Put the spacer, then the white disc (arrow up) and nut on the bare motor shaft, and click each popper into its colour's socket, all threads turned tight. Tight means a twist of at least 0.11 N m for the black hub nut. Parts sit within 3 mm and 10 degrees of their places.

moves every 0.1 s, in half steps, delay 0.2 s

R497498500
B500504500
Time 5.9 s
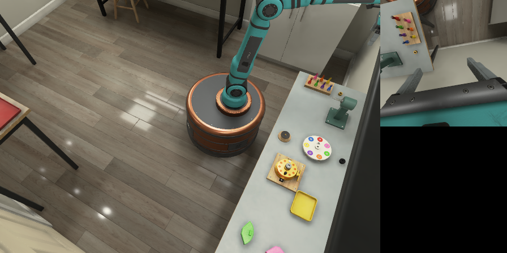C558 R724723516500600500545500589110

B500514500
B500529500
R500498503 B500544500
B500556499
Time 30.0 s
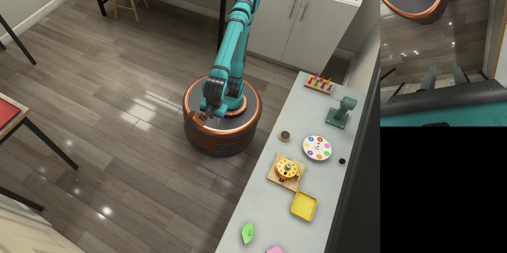C558 R509750402501600500588499452036

B498420464
B498421464
B498423465
B497425466
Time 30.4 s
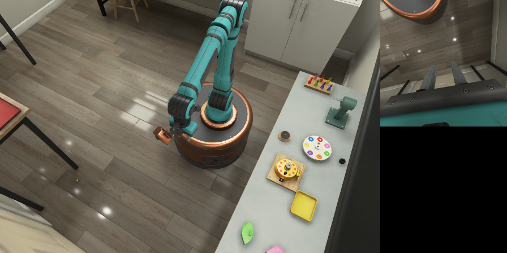C558 R479750385501600500583499445036

B497428468
B498431470
B499435472
B499440473
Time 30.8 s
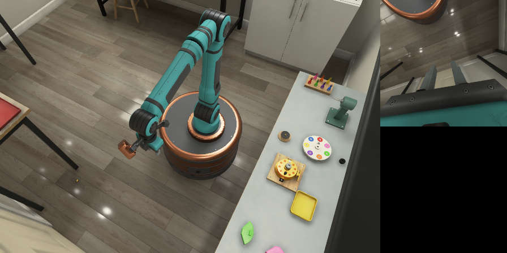C558 R446750369501600500578499437036

B499446475
B499452478
B499458482
B499465485
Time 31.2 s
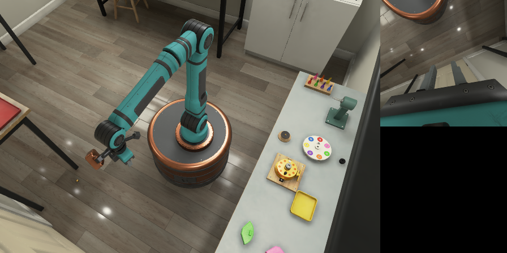C558 R420750359501600500573499432036

B500472488
B500479490
B500487494
hold
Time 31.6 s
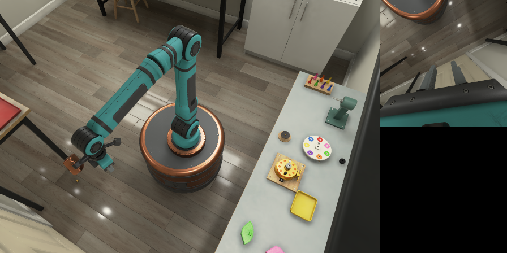C558 R403750353501600500570499429036

hold
hold
hold
hold
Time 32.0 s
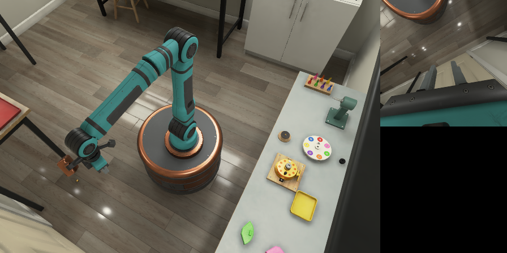C558 R402750353501600500570499428036

R495506506501502498500
R490518510502504497500
R475540516507510495500
R460560522509516495500
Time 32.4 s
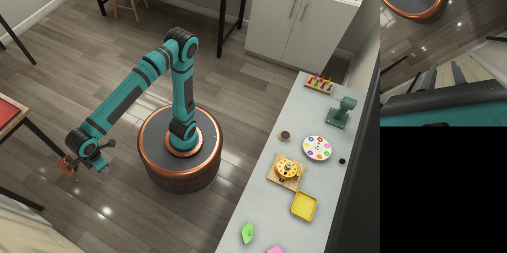C558 R402751353501600500570499428036

R445584528512526494500
R434600534514534496500
R429612538515542497500
R425618540516546500500
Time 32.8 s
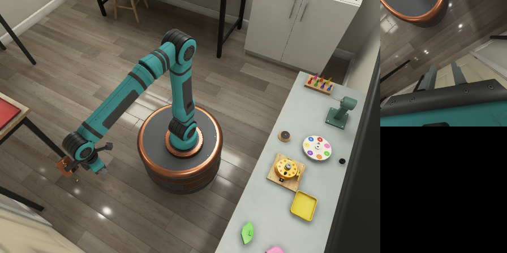C558 R394763357505600505561501421036

R422620540516548502500
R422622540517550504500
R422622540517550504500
R422622540516550502500
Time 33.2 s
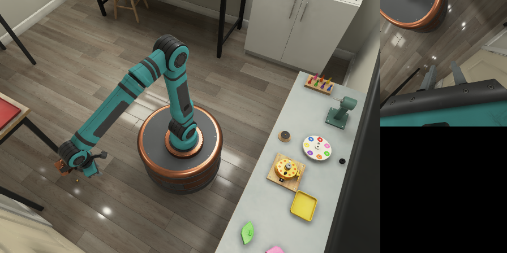C558 R384779362507599511542507410036

R422620540515548504500
R420620539515546504500
R422620540516546505500
R420622539516544505500
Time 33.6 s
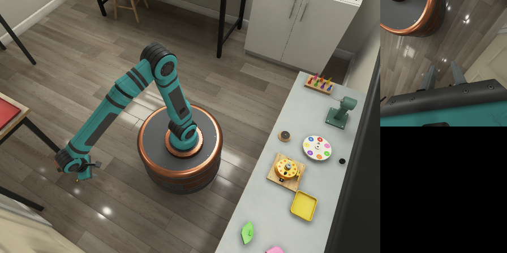C558 R370801369510598518513517402036

R420622539515544507500
R422622537515544507500
R422622537514544508500
R422620537512544507500
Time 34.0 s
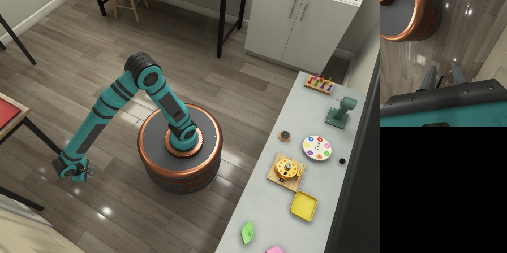C558 R359818374513596523492524403036

R422620540511542509500
R422620537511540509500
R422622537511540512500
R420622536511540512500
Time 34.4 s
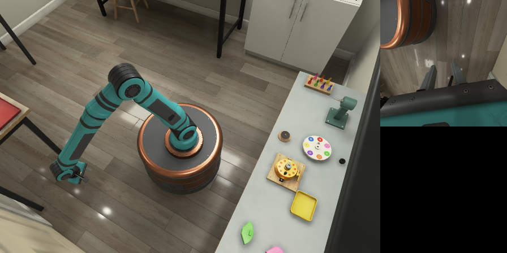C558 R347837380515595526469530410036

R420622536510540513500
R422622537508540512500
R422622537508540512500
R420622536507538513500
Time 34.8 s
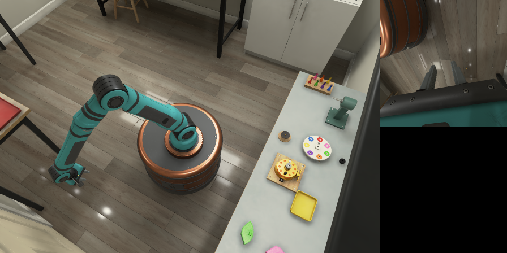C558 R335856385516594529448533421036

R420622536509538515500
R420622533508538516500
R421622534505538517500
R421622534505538517500
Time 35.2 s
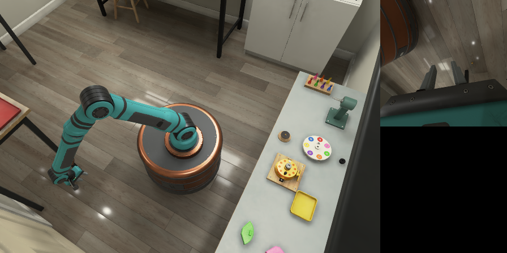C558 R322875391516594530431532435036

R420622536503538518500
R419622535503538518500
R420622533503538518500
R419622535502536520500
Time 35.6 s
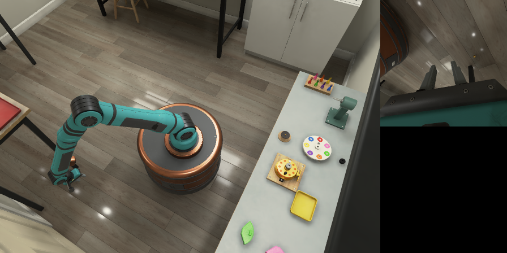C558 R310895396514595529416527452036

R420624533502536520500
R419624535501536521500
R419624535499536520500
R418622532498536522500
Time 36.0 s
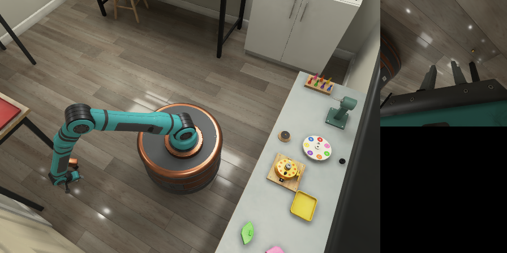C558 R296917402511595528406518473036

R420620533498536522500
R421620532498534522500
R424616531498530519500
R428610529499524514500
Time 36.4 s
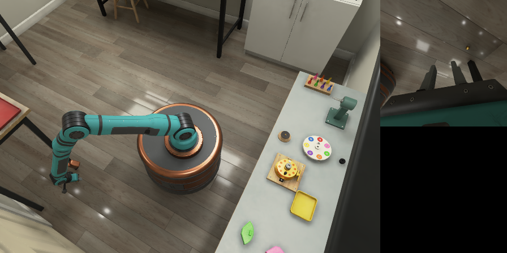C558 R284934407506596526401509490036

R438594527498516512500
R450578521499510507500
R465554515499506504500
R477534510
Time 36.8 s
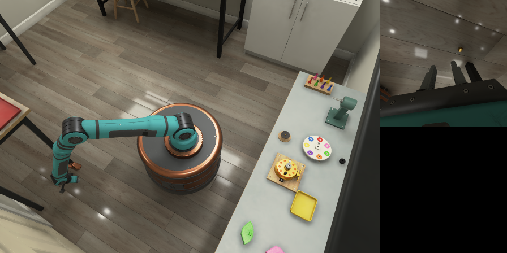C558 R274951411503597525400502503036

R489516504
R496506502
hold
hold
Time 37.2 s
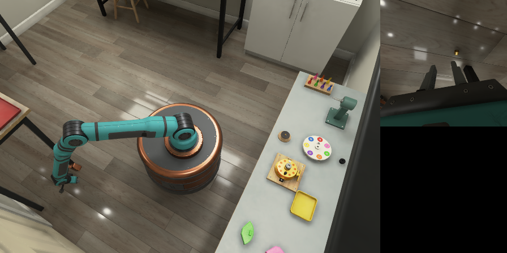C558 R270957413502597524400501505036

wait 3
R501496498
hold
hold
R496500502499502502500
R489506507499504502500
R479518517499510502500
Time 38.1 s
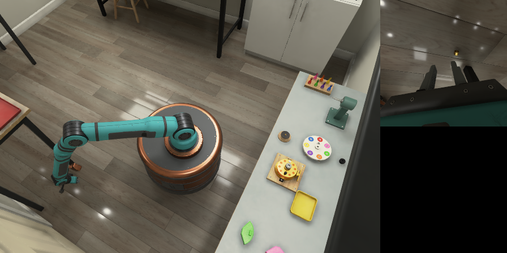C558 R270957413502597524400501505036

R469530526500514500500
R457546535502520501500
R450558540502524501500
R452564538500526503500
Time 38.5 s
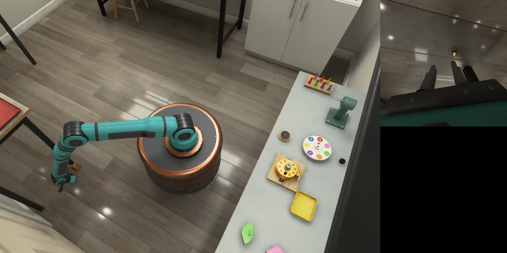C558 R265963417503597524401500513036

R458564533499524502500
R470554525499518502500
R479544517499512502500
R490530510
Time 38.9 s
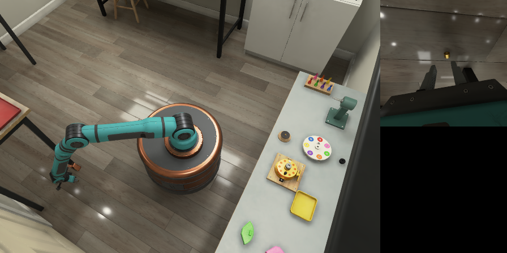C558 R259972422506597523403500524036

R495520503
hold
hold
hold
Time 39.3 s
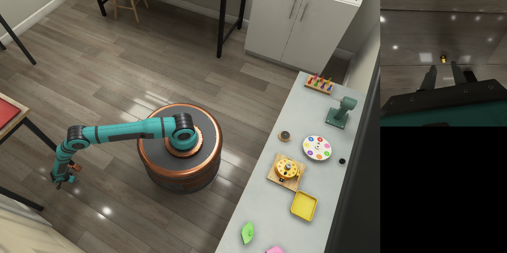C558 R257976423506597523404500526036

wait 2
R502504501
R502514501
R502530501
R502542501
R502548501
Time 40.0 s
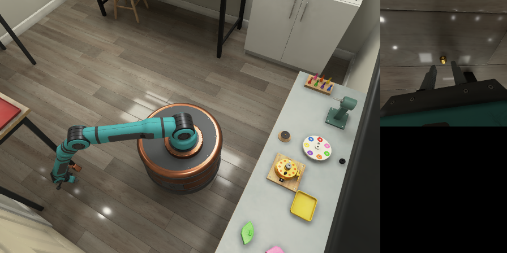C558 R257978423506597523404500526036

R502544501
R500530500
R500520500
hold
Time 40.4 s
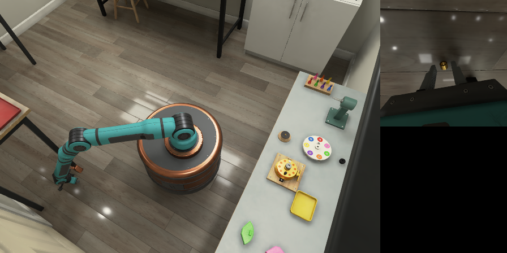C558 R258985423506597523404500526036

hold
hold
R502498501500500500464
hold
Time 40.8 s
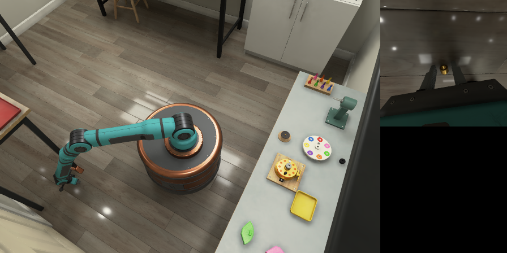C558 R258987423506597523404500526036

hold
hold
hold
hold
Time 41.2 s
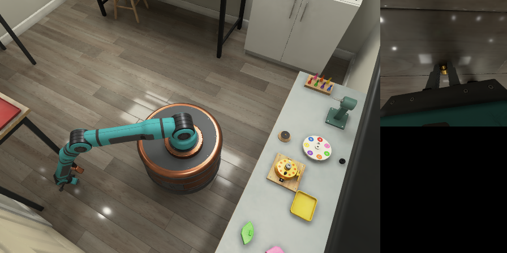C558 R258987423506597523404500526019

R500492500
R501486498
R508470496501500498500
R516450490501498498500
R531426484501492496500
R546404478501484493500
R559388471502474488500
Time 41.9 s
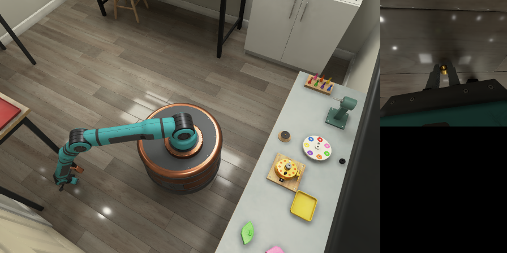C558 R260981422506597523403500525019

R569376468503464487500
R577372464502456484500
R580368464504450483500
R580368464502448481500
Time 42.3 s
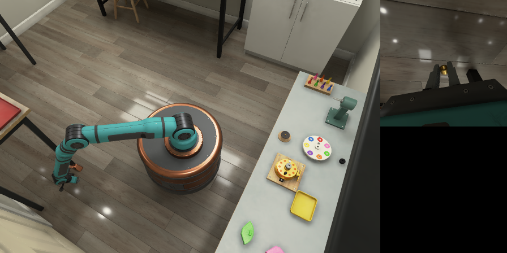C558 R269964417508596525401506509019

R580368464502446481500
R581370462501444483500
R581370462502444484500
R581370462502444484500
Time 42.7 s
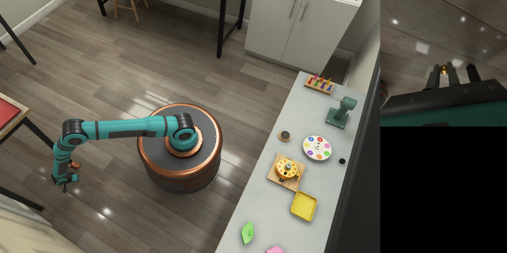C558 R281944412509595529403515481019

R581370462501444486500
R580370464501444486500
R581370462501444486500
R580370464503444487500
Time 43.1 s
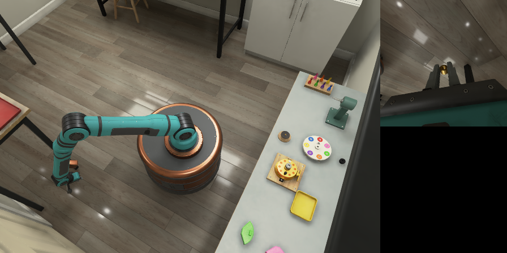C558 R292927406507595532413522456019

R580370461502444488500
R580372464502444488500
R580372461500444490500
R580372464502442491500
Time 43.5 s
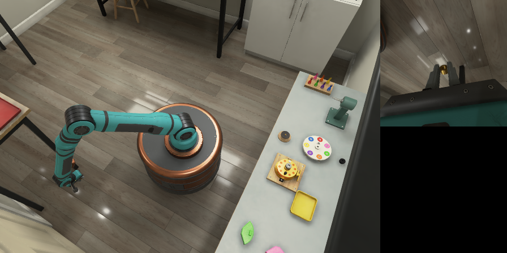C558 R306905400503594534434528430019

R580372461502442491500
R578372463502442491500
R580372461503442492500
R578372463502442494500
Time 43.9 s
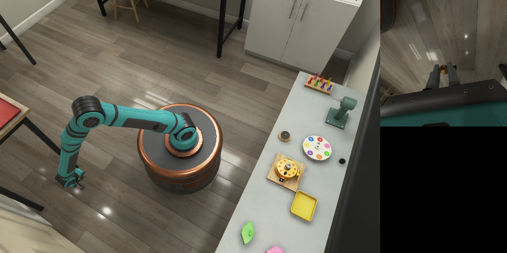C558 R317887394497594535457530415019

R580372461502442497500
R577374461502442497500
R577374461504440498500
R577374461503440500500
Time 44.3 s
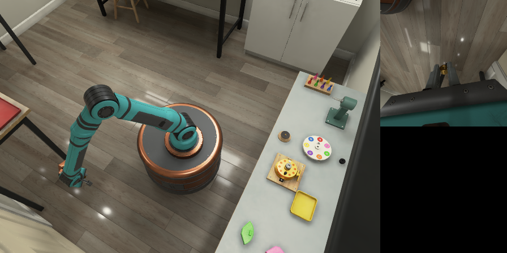C558 R329868388489593534486533406019

R578372460504440501500
R578372460503440502500
R576372459505440504500
R578374460505440504500
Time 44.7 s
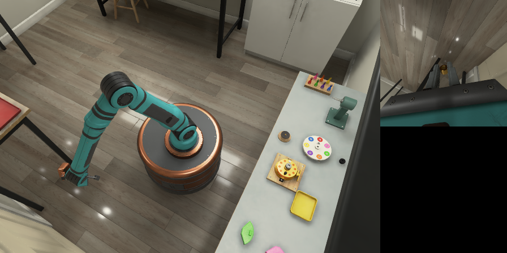C558 R341848382478592531517535408019

R577372461505440507500
R578372460504440508500
R576372459505440509500
R578374457504440511500
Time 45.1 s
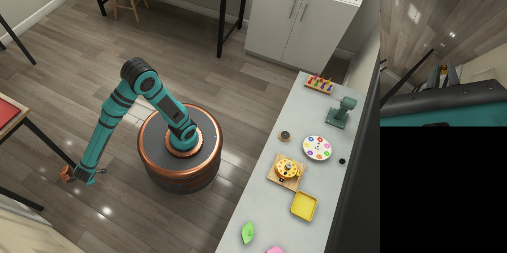C558 R353829375466591525545539419019

R578372457506440512500
R578372457504440514500
R578372457506440515500
R578372457506440518500
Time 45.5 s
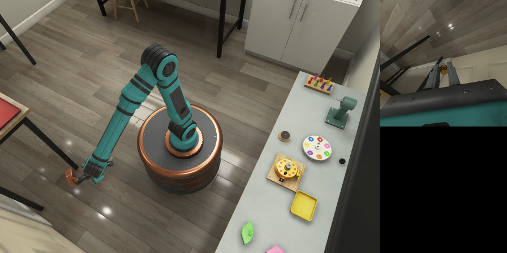C558 R365809368454588514566544439019

R578372457506442518500
R579372456506442518500
R579372456507442521500
R581372457508442522500
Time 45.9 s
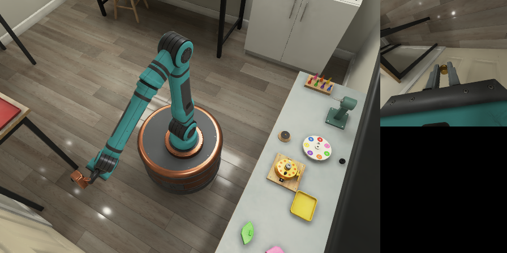C558 R378787360443582499578554467019

R582370455507442523500
R582372455507444523500
R582372455505446522500
R582376455502452520500
